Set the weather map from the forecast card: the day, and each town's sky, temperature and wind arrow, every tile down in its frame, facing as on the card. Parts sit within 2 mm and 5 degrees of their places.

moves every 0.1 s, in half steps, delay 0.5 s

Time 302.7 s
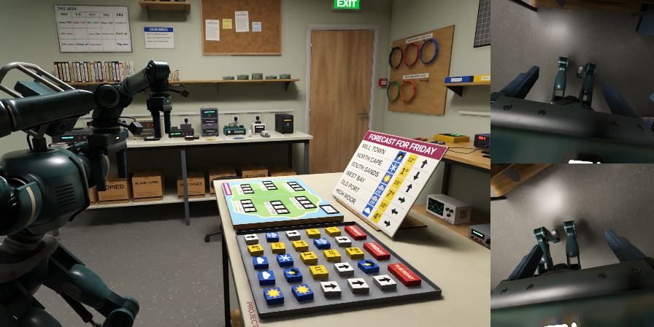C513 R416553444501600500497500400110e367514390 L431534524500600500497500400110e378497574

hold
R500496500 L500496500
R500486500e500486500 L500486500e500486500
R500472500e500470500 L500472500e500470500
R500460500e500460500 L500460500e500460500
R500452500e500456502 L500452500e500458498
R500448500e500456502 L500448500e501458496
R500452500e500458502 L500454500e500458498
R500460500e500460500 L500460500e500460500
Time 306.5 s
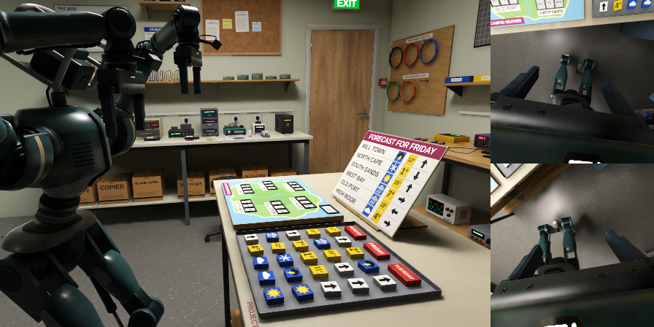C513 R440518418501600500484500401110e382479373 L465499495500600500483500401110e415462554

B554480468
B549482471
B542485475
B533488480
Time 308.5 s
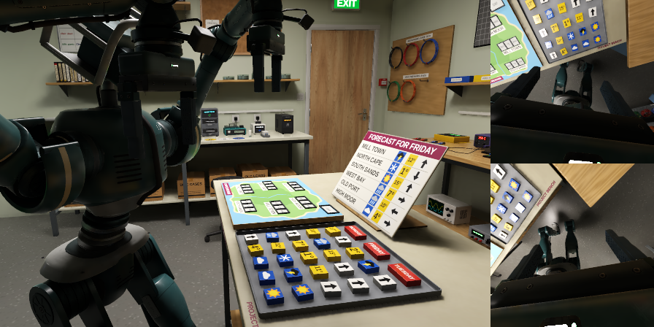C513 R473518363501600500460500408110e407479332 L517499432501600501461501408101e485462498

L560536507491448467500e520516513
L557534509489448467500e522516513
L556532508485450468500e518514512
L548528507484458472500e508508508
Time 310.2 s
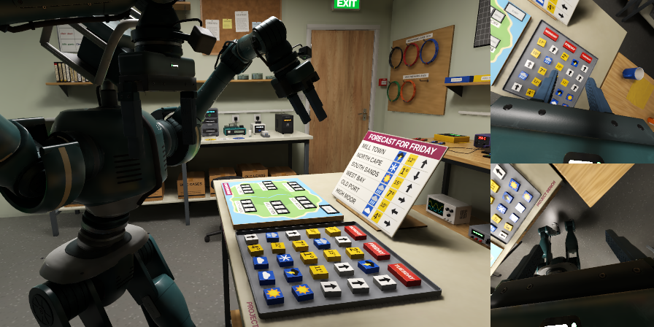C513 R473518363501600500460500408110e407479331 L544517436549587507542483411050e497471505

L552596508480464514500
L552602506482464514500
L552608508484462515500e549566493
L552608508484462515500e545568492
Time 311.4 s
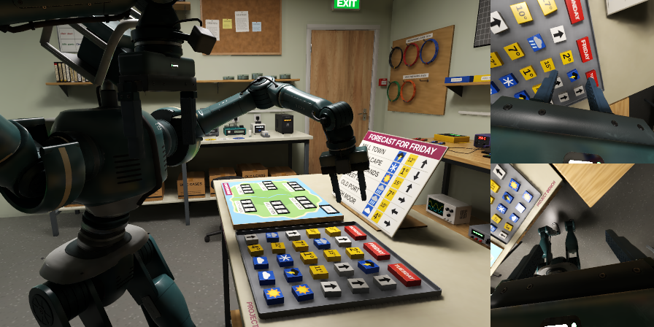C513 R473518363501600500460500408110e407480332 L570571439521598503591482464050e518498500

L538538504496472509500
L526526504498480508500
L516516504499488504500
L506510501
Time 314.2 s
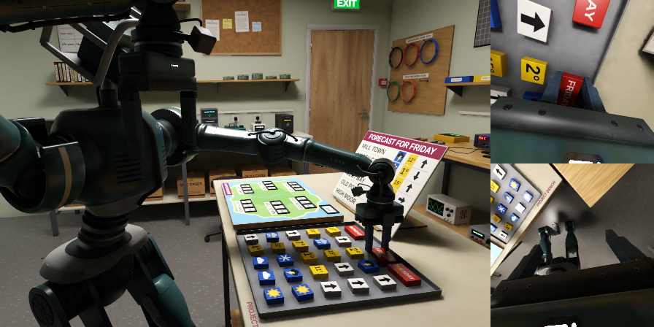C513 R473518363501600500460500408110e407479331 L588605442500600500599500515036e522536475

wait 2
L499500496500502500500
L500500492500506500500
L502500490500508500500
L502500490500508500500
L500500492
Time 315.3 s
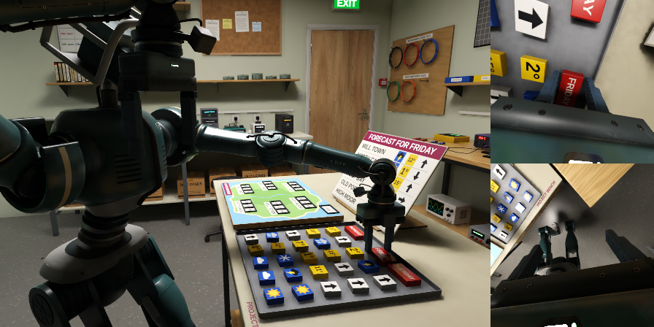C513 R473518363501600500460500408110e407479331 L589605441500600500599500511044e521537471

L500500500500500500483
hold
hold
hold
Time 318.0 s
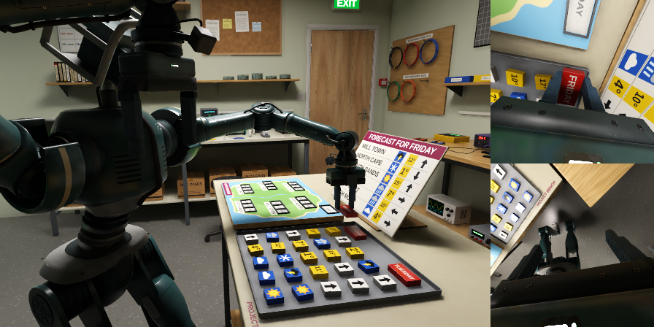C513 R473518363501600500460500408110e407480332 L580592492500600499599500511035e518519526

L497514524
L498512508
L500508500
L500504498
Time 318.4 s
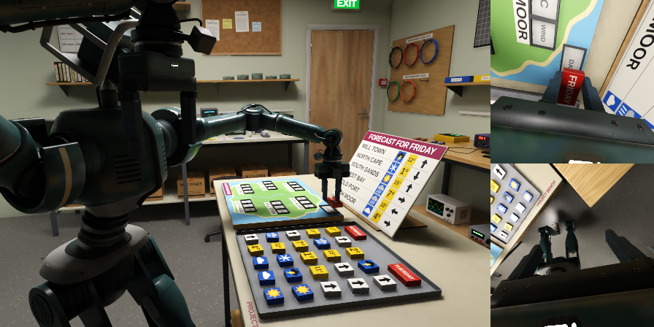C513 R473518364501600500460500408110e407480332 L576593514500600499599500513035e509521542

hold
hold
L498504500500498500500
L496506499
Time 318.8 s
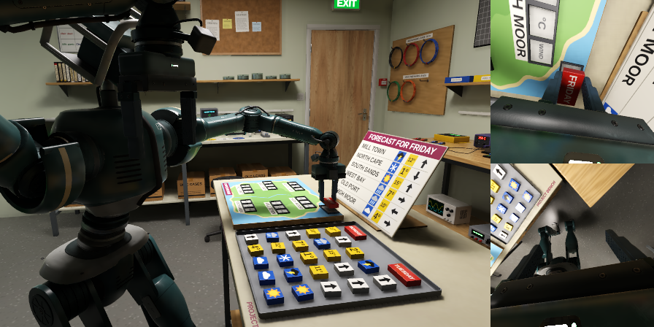C513 R473518363501600500460500408110e407480332 L575596519500600500599500513035e507522545

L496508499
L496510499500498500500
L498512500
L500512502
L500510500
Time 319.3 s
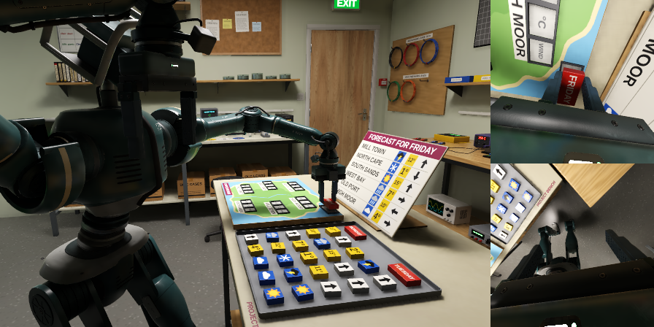C513 R473518363501600500460500408110e407480332 L575597519500600500599500514035e507522545

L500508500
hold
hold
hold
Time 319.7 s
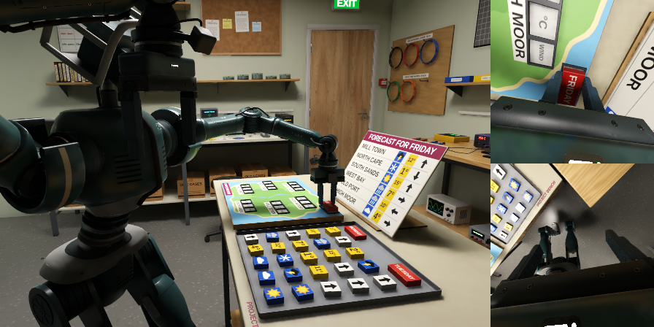C513 R473518363501600500460500408110e407480332 L574599519500600500599500515035e507523545

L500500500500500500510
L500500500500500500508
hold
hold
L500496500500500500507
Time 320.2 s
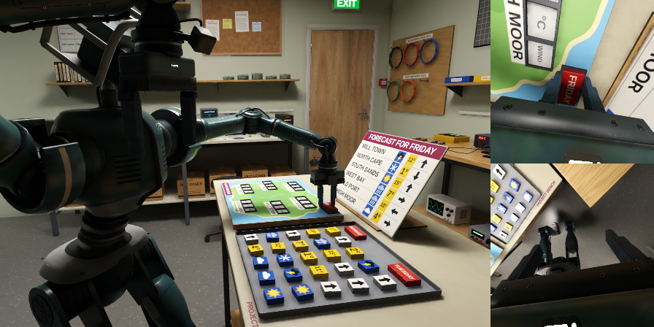C513 R473518363501600500460500408110e407480332 L574600519500600500599500515035e507524545

L500490500
L498482498
L497474493
L491472477
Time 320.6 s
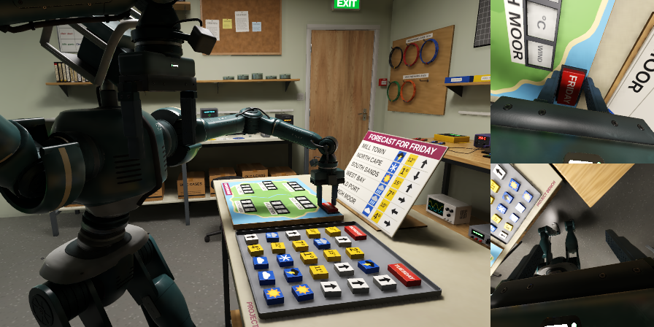C513 R473518363501600500460500408110e407480332 L574600519500600500599500515043e507524545

L480474454
L469480427
L458488404500502502500e509482486
L451496389
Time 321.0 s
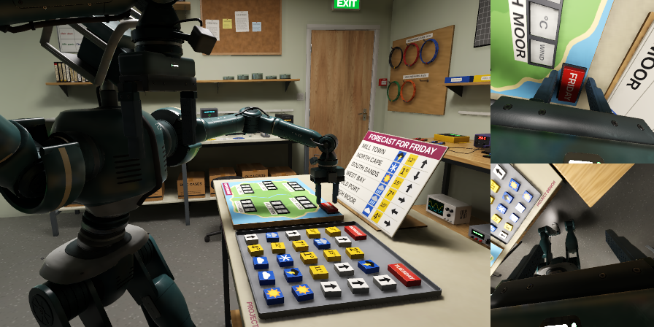C513 R473518363501600500460500408110e407480332 L574599519500600500599500515050e506523545

L447500381
L447500381
L447500381500500500500
L447500381e535480438
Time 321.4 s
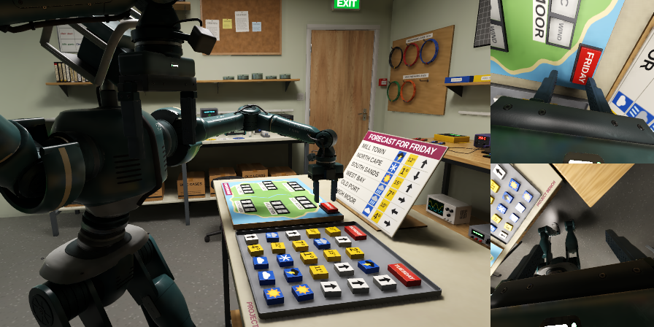C513 R473518363501600500460500408110e407480332 L569593507500600500599500515050e506521546

L449500380e534478430
L449498382500502500500e534482422
L447500381e531486417
L449500382
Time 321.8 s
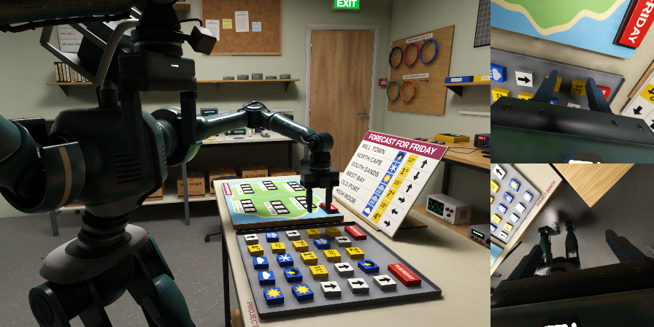C513 R473518363501600500460500408110e407479331 L559592485500600500599500514050e510518539

L447502379
L448506384
L451512389
L458520404498502502500e505506407
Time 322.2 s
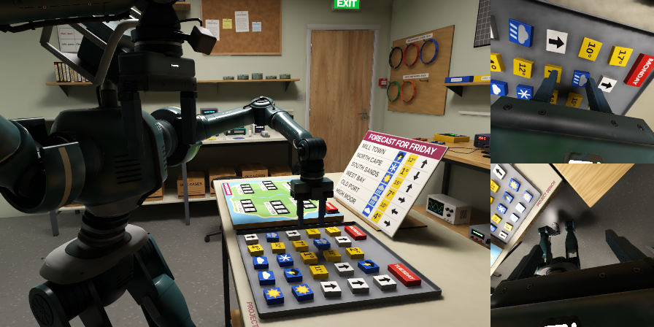C513 R473518363501600500460500408110e407479332 L546592456500600501599500513050e518514524

L468524425e500508426
L480522454e500512455
L490516479500500500500e501512478
L497510493
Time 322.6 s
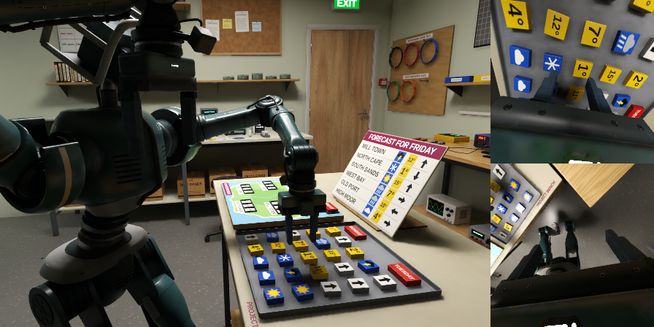C513 R473518363501600500460500408110e407479332 L534593431500600501599500513050e523513503

hold
hold
hold
hold
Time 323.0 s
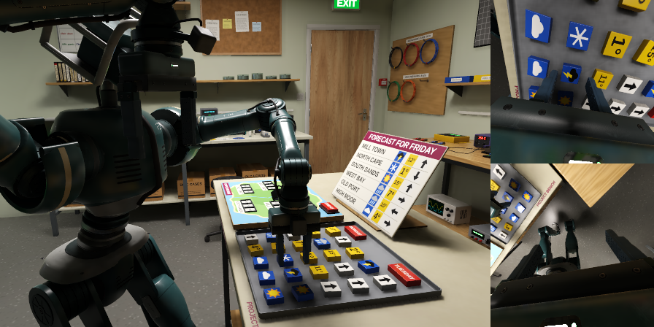C513 R473518363501600500460500408110e407479332 L528598417499600500599501512050e523515487

L500508500
L500516498500498498500
L500522498
L500524498500498500495
L500520500
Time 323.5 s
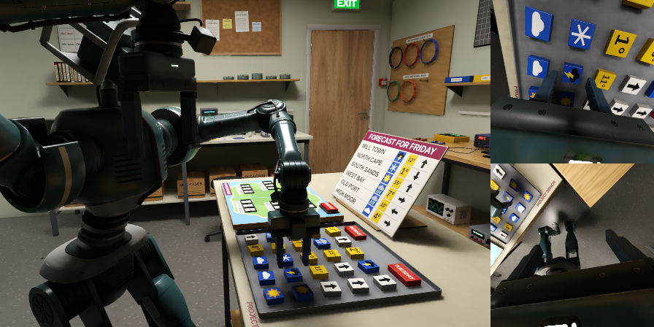C513 R473518363501600500460500408110e407479331 L528599416499600500599501513050e523516486

L500512500
L500506500
hold
hold
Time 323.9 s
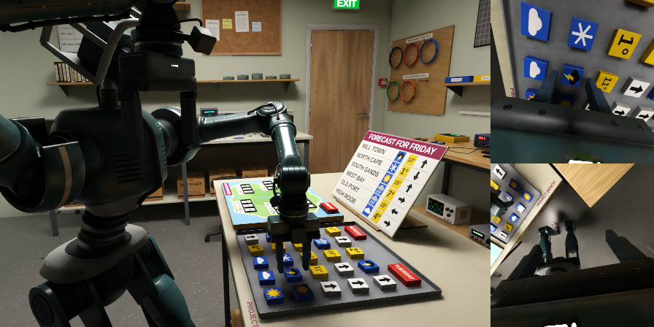C513 R473518363501600500460500408110e407479331 L528602416500600500599500513050e523517485

L500500500500500500482
hold
hold
hold
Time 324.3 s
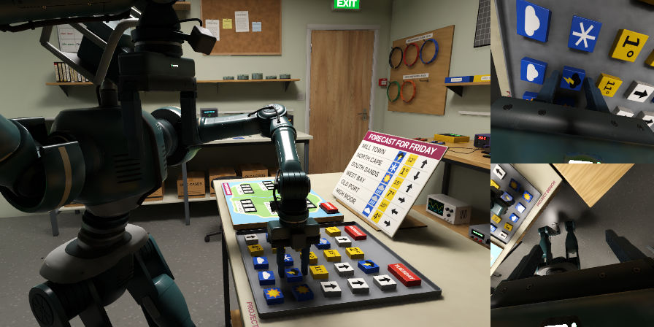C513 R473518363501600500460500408110e407479331 L528605416500600500599500514045e524519484

hold
hold
L500490500
L500478500
L501466504
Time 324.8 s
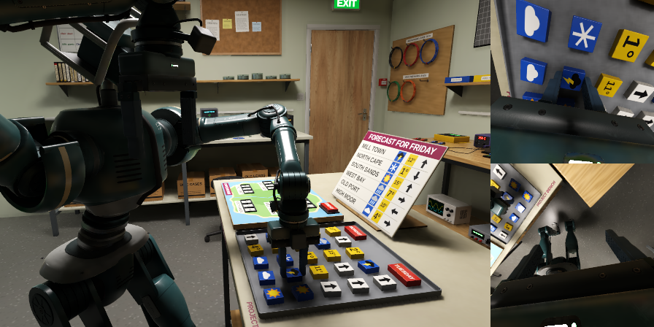C513 R473518363501600500460500408110e407479331 L528605416500600500599500514036e524519484

L500458510
L499456533
L501460558
L502474591
L501488615e487484612
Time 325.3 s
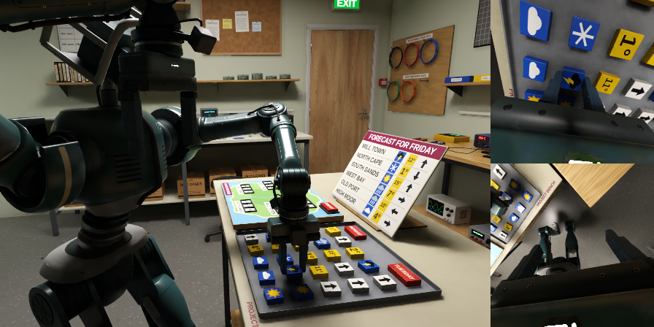C513 R473518363501600500460500408110e407479331 L528602416500600500599500514035e524518485

L500496627e477488620
L501500631
L501500633
L501502633
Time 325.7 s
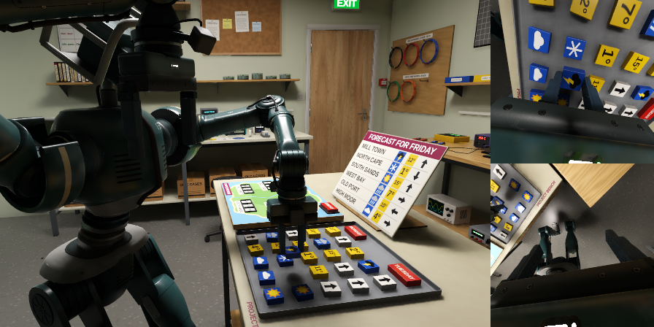C513 R473518363501600500460500408110e407479331 L528593425500600500599500514035e523513493

L501502633e432540628
L503502632
L503502634
L501502633500500500500
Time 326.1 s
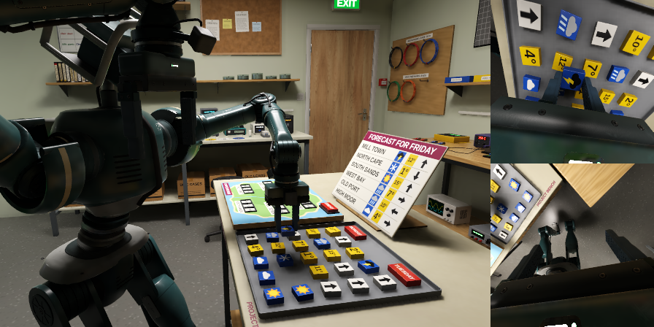C513 R473518363501600500460500408110e407480332 L529592452500600500599500514035e519511519

L501502633
L503500634502498500500
L503502634
L501504630
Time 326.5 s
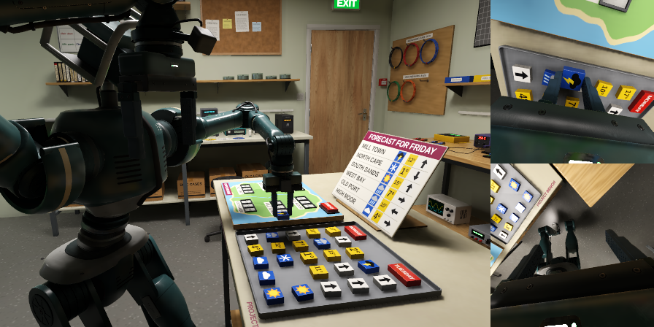C513 R473518363501600500460500408110e407480332 L529592481500600500599500514035e505519546

L502508611
L502512589
L503514558
L502516529
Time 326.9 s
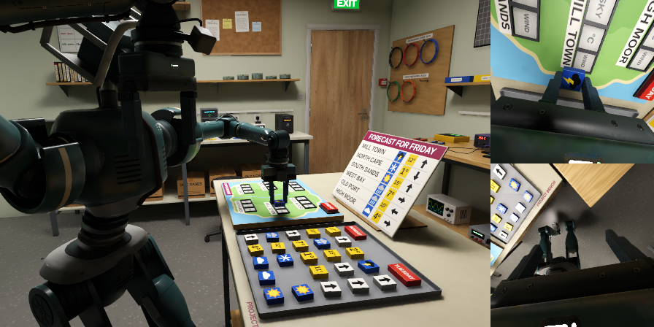C513 R473518363501600500460500408110e407480332 L529592509500600499599500515035e482531565

L502514511
L502510502
hold
hold
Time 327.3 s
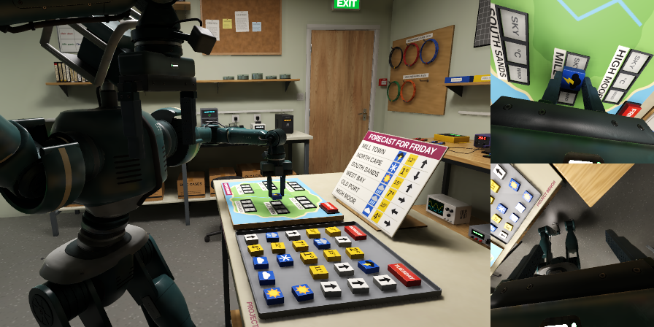C513 R473518363501600500460500408110e407480332 L530594531500600500599500515035e466539570

hold
L500504498
L500508498
L500510498
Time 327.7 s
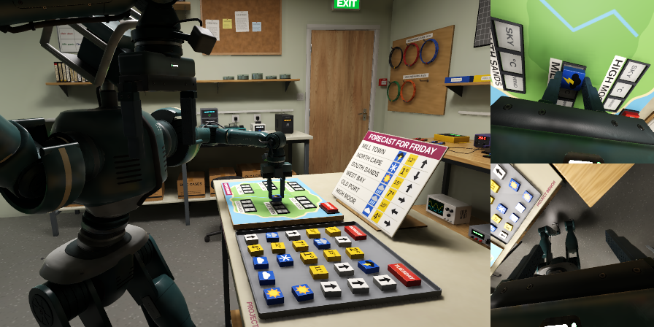C513 R473518363501600500460500408110e407480332 L530597533500600500599500515035e465539570

L500510500
L500512500
L500512500
hold
L500502500
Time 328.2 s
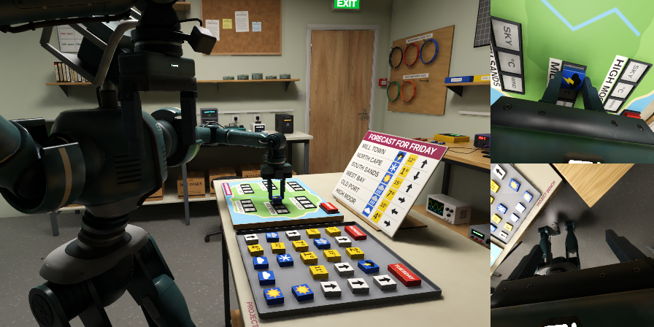C513 R473518363501600500460500408110e407480332 L530598533500600500599500515035e465539570

hold
hold
L500500500500500500510
L500500500500500500508
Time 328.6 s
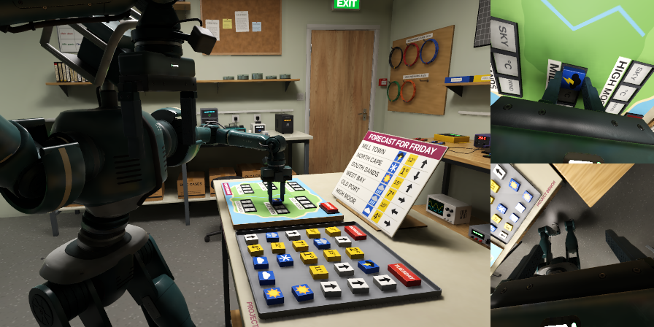C513 R473518363501600500460500408110e407480332 L530600533500600500599500515035e465539570

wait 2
L500496500500500500507
L500490500
L498482498
L497474493
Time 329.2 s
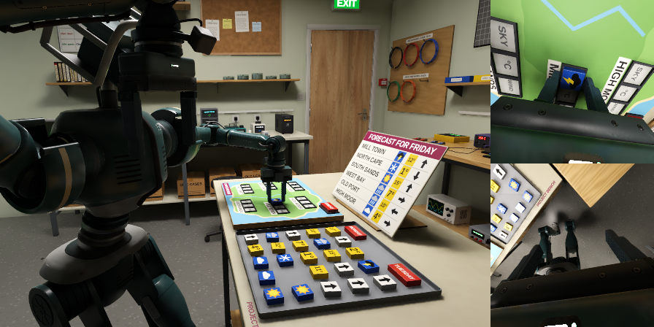C513 R473518363501600500460500408110e407480332 L530600533500600500599500515043e465539570

L499472477500502500500
L496472452
L495478421500504500500
L493488396500504500500
L490496379500506502500
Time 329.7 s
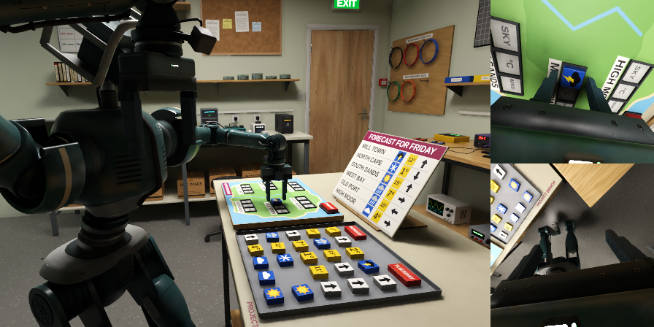C513 R473518363501600500460500408110e407480332 L530598533500600500599500515050e465539570

L490500373500506502500
L490500373498506500500e596454446
L490498371498506500500e599448432
L490498371498506500500e599450418
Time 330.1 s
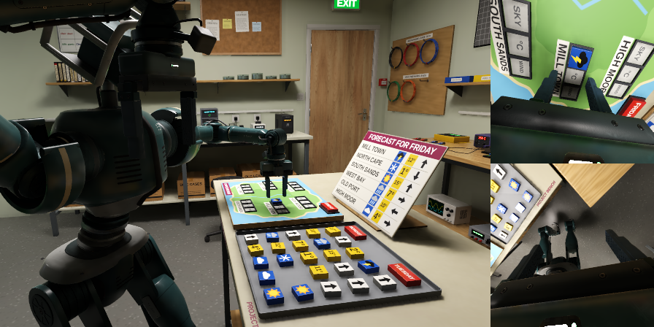C513 R473518363501600500460500408110e407480332 L529592523500600500599500513050e470536569

L490500371e593456404
L492506373500504500500
L493514377498506500500
L493522394498506500500
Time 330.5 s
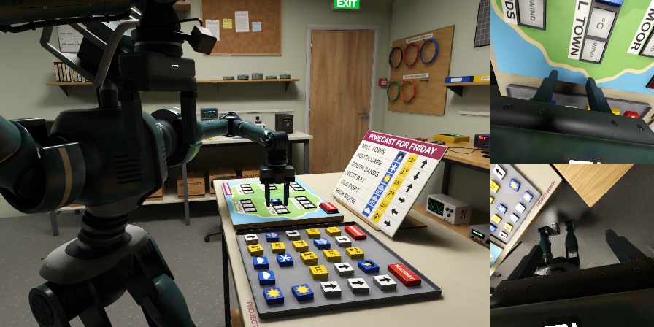C513 R473518363501600499460500408110e407479331 L527592496500600500600500509050e490528560

L496524419498504500500
L497524448
L499518475
L502512492
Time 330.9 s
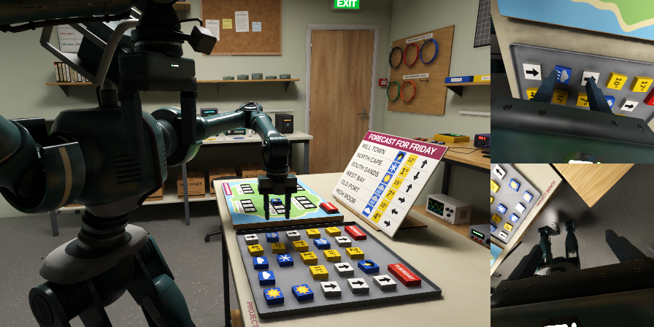C513 R473518363501600500460500408110e407479332 L524592468500600501600500506050e510518539

hold
hold
hold
L500506500
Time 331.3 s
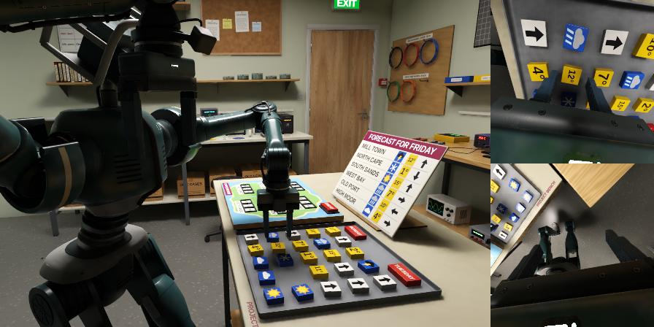C513 R473518363501600500460500408110e407479332 L522598451500600500600500502050e519518522

L500514500
L500522500500498500500
L500522500500498500495
L500518500
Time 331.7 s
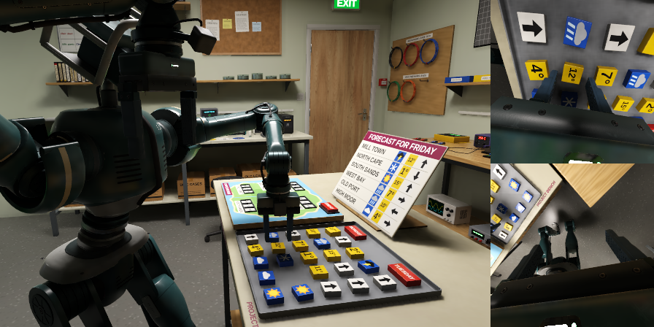C513 R473518363501600500460500408110e407479331 L523599450500600500600500502050e520519521

L500512500
L500506500
L500502500
hold
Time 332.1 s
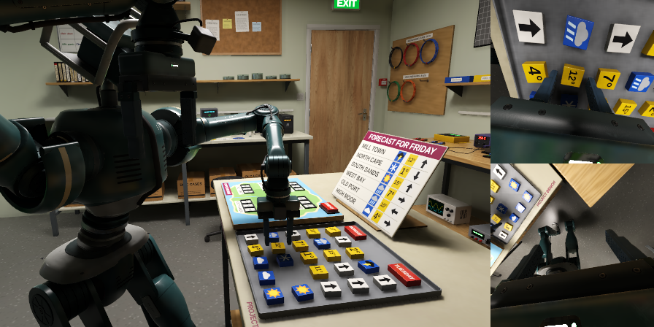C513 R473518363501600500460500408110e407479331 L523602449500600500600500503050e520520520

L500500500500500500482
hold
hold
hold
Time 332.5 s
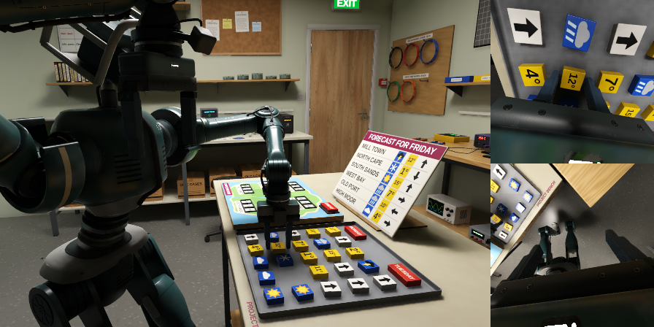C513 R473518363501600500460500408110e407479331 L523605449500600500600500503045e521522520

hold
hold
L500490500
L500480500e498484502
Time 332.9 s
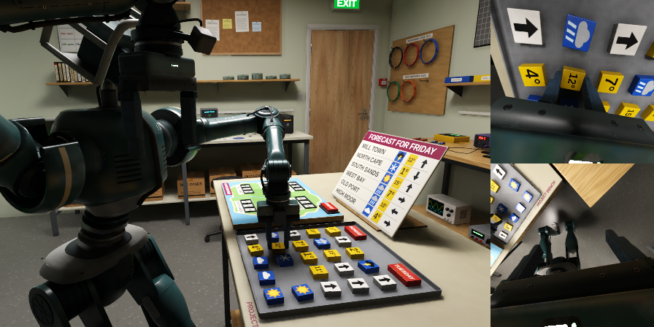C513 R473518363501600500460500408110e407479331 L523605449500600499600500503035e521522520

L499466504
L500458510
L503456531500498500500
L508460557
L509472588500496500500
L512486611502494500500
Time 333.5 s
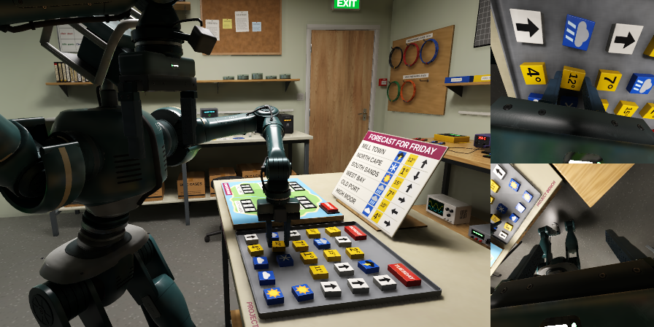C513 R473518363501600500460500408110e407479331 L523603449500600499600500503035e520520520

L514494626502494500500
L516500629502494500500
L514502628500494500500
L514502630502494500500
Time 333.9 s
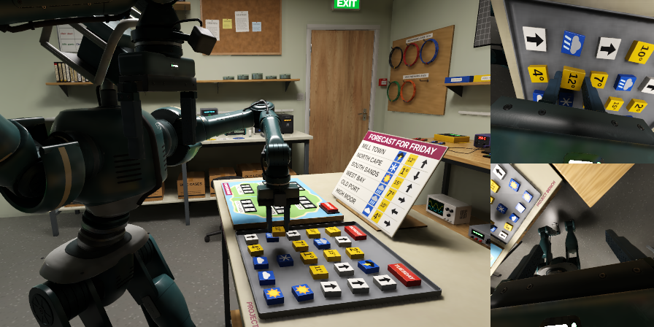C513 R473518363501600500460500408110e407479331 L523594456500600499600500504035e516517528

L516500631502494500500
L515502624502494500500
L513508607e427536531
L510514584502496500500e449530519
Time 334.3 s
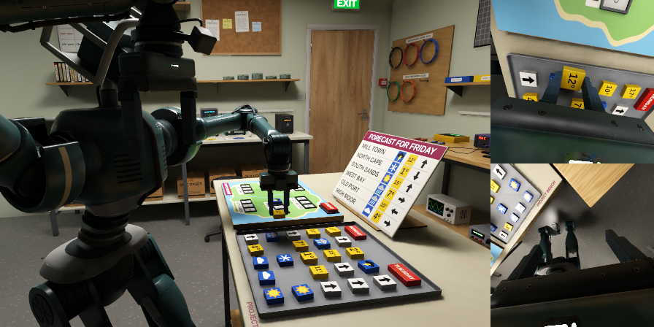C513 R473518363501600500460500408110e407479331 L526591478500600499600500508035e501522551

L508516553
L506516528
L502514511
L502510502
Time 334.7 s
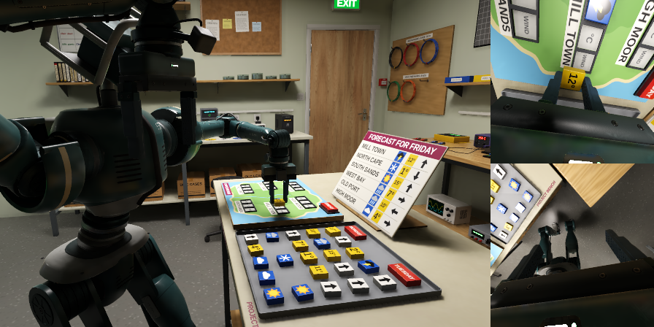C513 R473518363501600500460500408110e407479331 L530592509500600499599500513035e480531565

hold
hold
hold
L498506498
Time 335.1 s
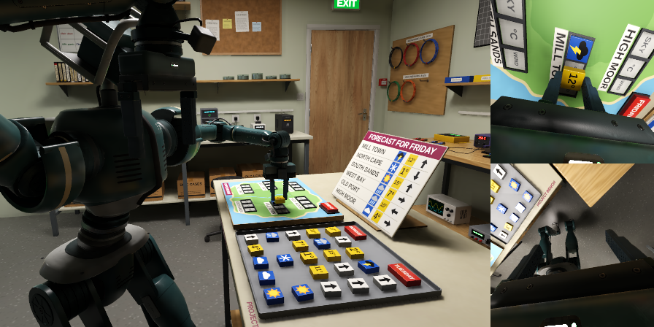C513 R473518364501600500460500408110e407479331 L531594521500600500599500515035e473536568

L498510498
L500512500
L502514500
L500514500
L500512500
